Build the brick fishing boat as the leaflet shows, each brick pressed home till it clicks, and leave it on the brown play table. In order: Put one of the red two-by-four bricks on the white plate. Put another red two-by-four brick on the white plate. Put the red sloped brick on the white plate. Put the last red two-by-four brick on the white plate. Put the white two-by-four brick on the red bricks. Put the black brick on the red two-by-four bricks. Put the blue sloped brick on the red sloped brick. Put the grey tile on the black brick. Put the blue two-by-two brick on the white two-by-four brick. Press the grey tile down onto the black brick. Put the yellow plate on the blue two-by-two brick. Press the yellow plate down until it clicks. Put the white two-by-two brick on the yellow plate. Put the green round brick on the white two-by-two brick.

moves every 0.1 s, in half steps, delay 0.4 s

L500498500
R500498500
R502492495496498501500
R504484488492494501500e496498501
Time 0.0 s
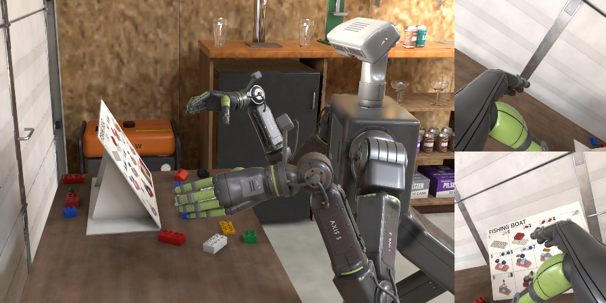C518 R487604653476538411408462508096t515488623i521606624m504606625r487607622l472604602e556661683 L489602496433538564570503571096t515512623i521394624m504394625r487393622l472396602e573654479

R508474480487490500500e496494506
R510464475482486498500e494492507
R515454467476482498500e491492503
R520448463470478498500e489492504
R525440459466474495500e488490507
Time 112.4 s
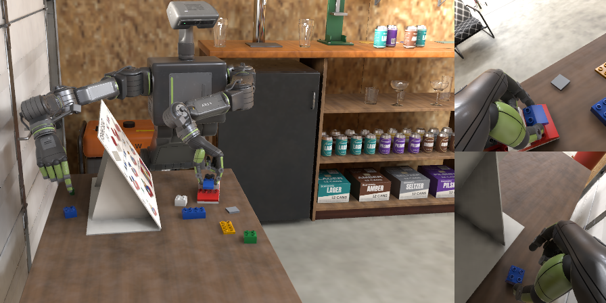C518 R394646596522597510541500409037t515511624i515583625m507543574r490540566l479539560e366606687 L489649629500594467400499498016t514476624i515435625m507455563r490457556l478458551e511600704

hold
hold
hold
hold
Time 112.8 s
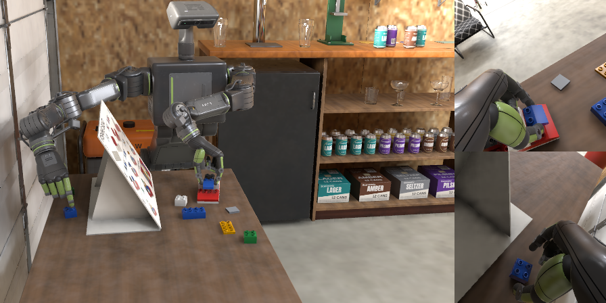C518 R394652596522597511543500410037t515511624i515583625m507543574r490540566l479539560e368609687 L488649629500594467400499498016t514476624i515435625m507455563r490457556l478458551e511600704

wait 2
L501502508
L500508513
L501510515500502500500
L500510513
R501496504 L502508510
L500506506
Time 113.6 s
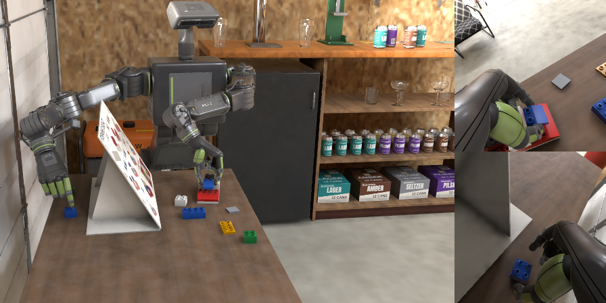C518 R394652596522597511543500410037t515511624i515583625m507543574r490540566l479539560e368609687 L488651630500594467400499498016t514476624i515435625m507455563r490457556l478458551e512600704

L501502504
L503500503
L503500503
L501502502t502485497i502513497
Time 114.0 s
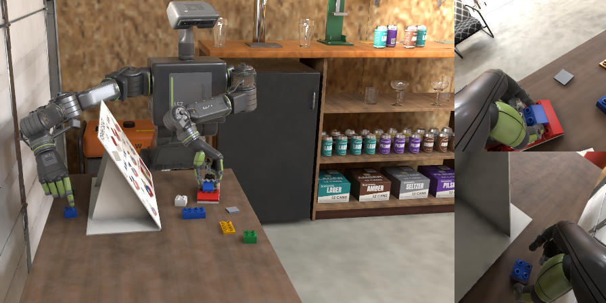C518 R394652596522597511543500410037t515511624i515583625m507543574r490540566l479539560e368609687 L488653632500594467400499499016t515476624i515435625m507455563r490457556l478458551e514601704

hold
L501500502
L503504503
L501506502
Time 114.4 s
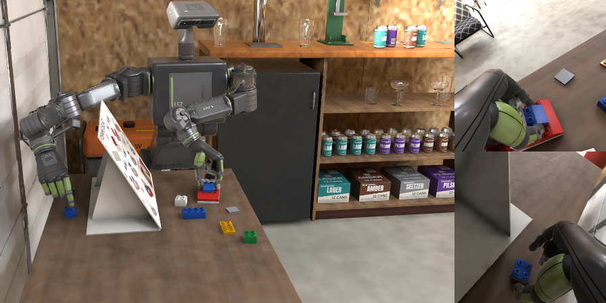C518 R394652596522597511543500410037t515511624i515583625m507543574r490540566l479539560e368609687 L489653632500594467400499499016t515476624i515435625m507455563r490457556l478458551e514602704

hold
L501504502
hold
hold
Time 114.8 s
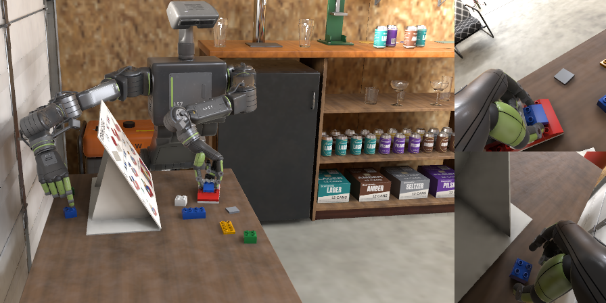C518 R394652596522597511543500410037t515511624i515583625m507543574r490540566l479539560e368609687 L488653632500594467400499499015t515475624i515434626m507455563r490457556l478458551e514602704

L500512500t502476493i504524491m500500501r500500501l501500501
L501520497t504464485i507536482
L501526497499500503500t504461483i507539480
R503498501 L500528496500500504500t505460482i508539480m500499500
L501528497502500499500r500500499l500500499
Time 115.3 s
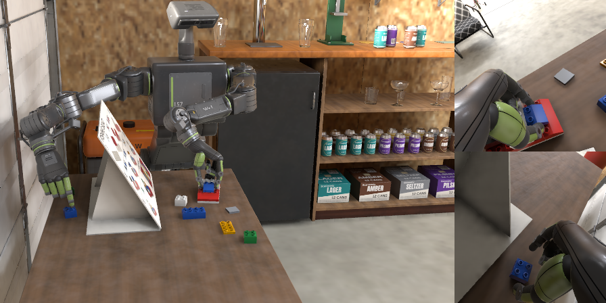C518 R394652596522597511543500410037t515511624i515583625m507543574r490540566l479539560e368609687 L488654632500594467400500499015t515475624i515434625m507455563r490457556l478458551e514602704

L500528500502500493500m500500499
L500526500503500497500
L503524497503500503500
L504518499
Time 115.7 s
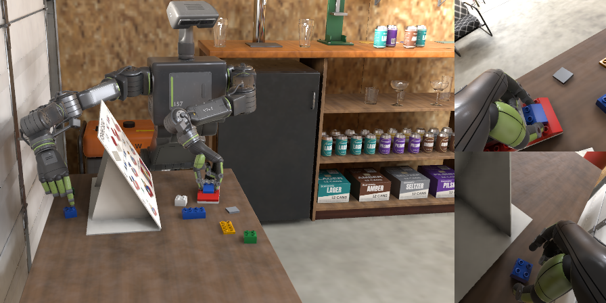C518 R394652597522597510543500410037t515511624i515583625m507543574r490540566l479539560e368609687 L488654631500594465400499499014t515474624i515435625m507455563r490457557l478458552e513603704

L503510501
L503504503
L503502503
L503500503
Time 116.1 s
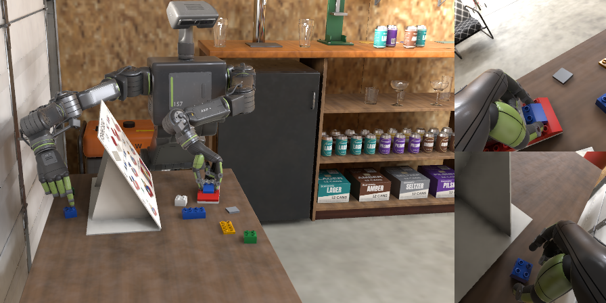C518 R394652597522597511543500410037t515511624i515583625m507543574r490540566l479539560e368609687 L488654631501594465400500499014t515473623i515434625m507455563r490457556l478458551e513603704

L501502504501500502500
hold
hold
Lt503465486i506535484r500499500
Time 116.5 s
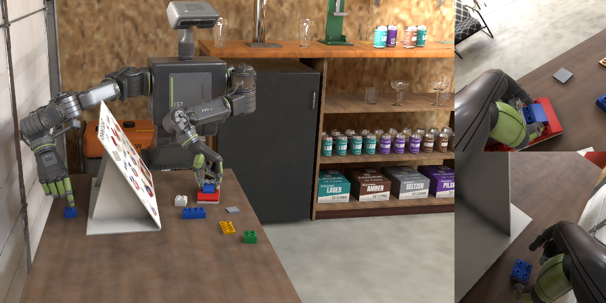C518 R394652596522597511543500410037t515511624i515583625m507543574r490540566l479539560e368609687 L488654631500594466400500499014t515474624i515434625m507455563r490457556l478458551e513603704

Lt502470490i504526491
Lt501491500i501506500m500501503r500500501l500500501
Lt500513503i499478502m500501506r500502503l501501502
L503502503t499532501i499467500m500502508r500502507l501502505
Lt499536498i500469498m500500508r500501505l501502506
Lt500526496i501480496m499500506l500500504
Lr500500502l500500503
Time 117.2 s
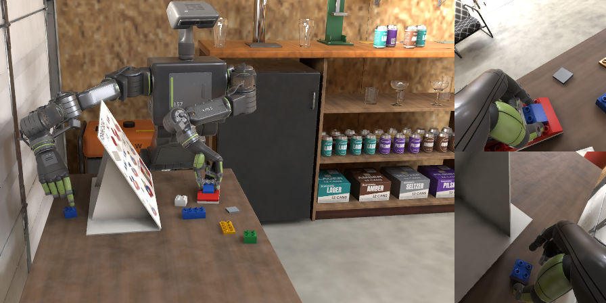C518 R394652596522597511543500410037t515511624i515583625m507543574r490540566l479539560e368609687 L488654631500594466400500499017t515475625i515430627m507456566r490458557l478459552e514603704

Lr500500502
Li500497499r500500502
Lt500501500r500500502l500500501
hold
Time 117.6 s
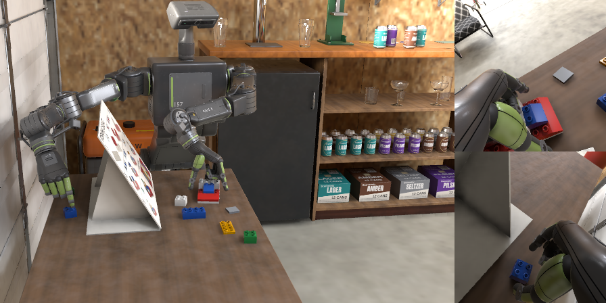C518 R394652596522597511543500410037t515511624i515583625m507543574r490540566l479539560e368609687 L488655631500594466400499499068t515510623i515398625m506457574r490459563l478460557e514603704

Lr500501501
L501494502t500489502i500506502r500501501
L501478502500506500500t500484501i500511502
L503460501500512500500t500485499i500512501
L509458497500524500500t500490494i500511497
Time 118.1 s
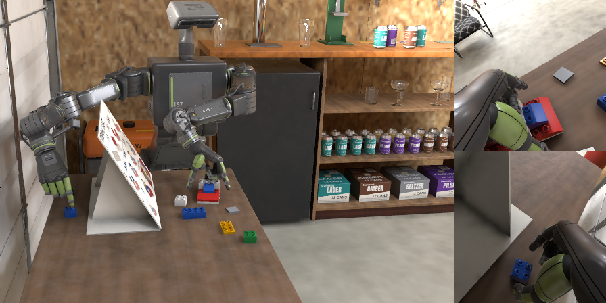C518 R394652596522597511543500410037t515511624i515583625m507543574r490540566l479539560e368609687 L488655631500594466400499499072t515513623i515395624m506457574r490459565l478460559e514603704

L516468490500534500500t500490488i500509491
Re504502499 L523482481500538500500t501489484i501513482e551480505
L525494476500538500500t500495491i501511485
L526502473500540500500t500495493i500503492
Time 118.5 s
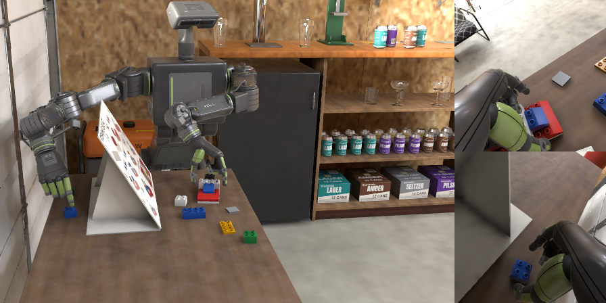C518 R394652596522597511543500410037t515511624i515583625m507543574r490540566l479539560e368609687 L489648631497594467400499509047t515495622i515409625m506457574r490460566l478460559e518600704

L526508473498540501500t499499499i499499501
L527512475498538501500t501492497i501505498m501500498r500500498l501500499
L525512476500538500500t500499501i500502499m501500500r500500499l501500500
L525514476500538500500t500494498i501508496m500500498r500500498l501500499
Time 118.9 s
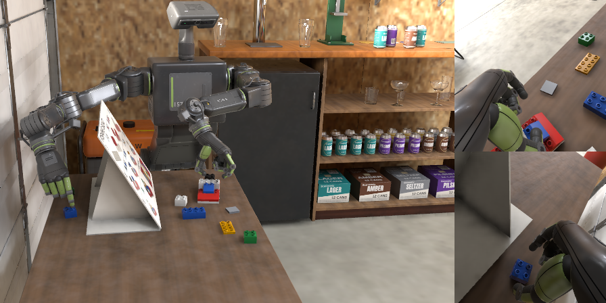C518 R394652596522597511543500410037t515511624i515583625m507543574r490540566l479539560e368609687 L493647625487594469407500537030t516485609i516423608m506457574r490460566l478460559e529597705

L525516476498538501500t500502499i500498500m500500501r500500501l500500501
L525516476498538501500t500502499
L523518476500538500500e520510508
L521520477500540500500
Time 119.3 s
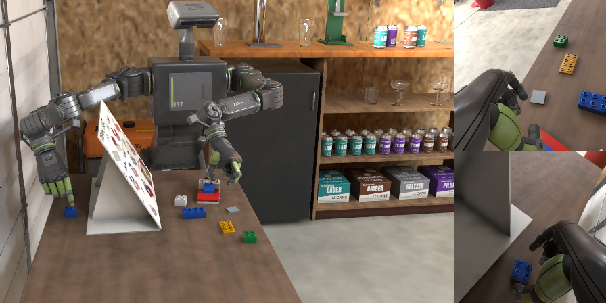C518 R394652596522597511543500410037t515511624i515583625m507543574r490540566l479539560e368609687 L498650620479594474421500562024t516481607i516426607m506457573r490460565l479460559e538600707

L520520478498538501500
L518520480498536501500
L515518484500532500500
L512510491500520500500
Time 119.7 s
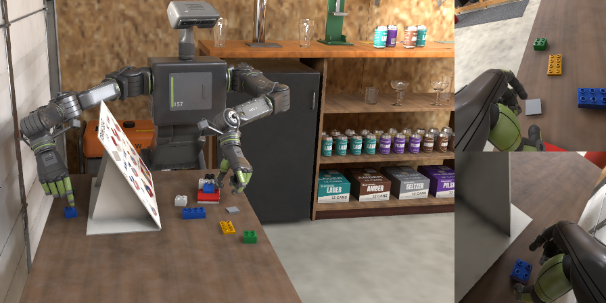C518 R394652596522597511543500410037t515511624i515583625m507543574r490540566l479539560e368609687 L503655614471594482445500584027t516482606i516424607m506457574r490460566l479460560e543602709

hold
hold
L501496502
hold
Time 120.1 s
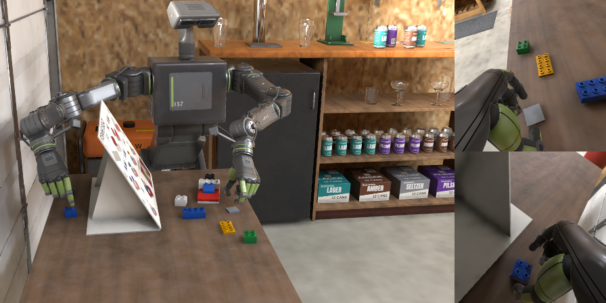C518 R394652596522597511543500410037t515511624i515583625m507543574r490540566l479539560e368609687 L506659611468594488462499592027t516482606i516424607m506457574r490460566l479460560e544606710

hold
L497510499
L497522497
L497524499
L502520499498498501500
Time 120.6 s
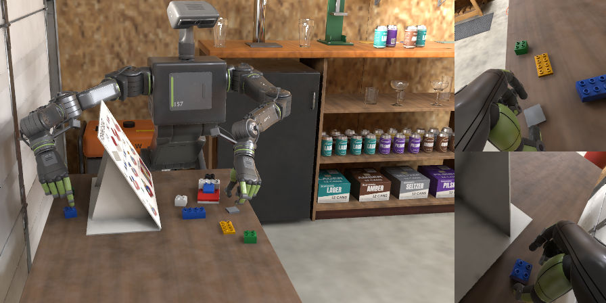C518 R394652596522597511543500410037t515511624i515583625m507543574r490540566l479539560e368609687 L506659611468594487462500592027t516482606i516424607m506457574r490460566l479460560e544606710

L503518501
L501516504
L501510504
hold
